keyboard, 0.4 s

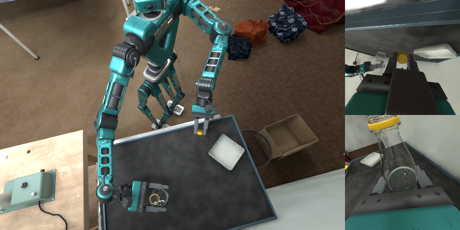R -72 684 -36, 95 31 -9, -10 0 -100, 63. L 84 716 234, -11 67 -74, 99 0 -15, 30. Camera 781, -5 91 40, 100 6 0

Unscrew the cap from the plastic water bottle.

R> x5 L> f16 x6
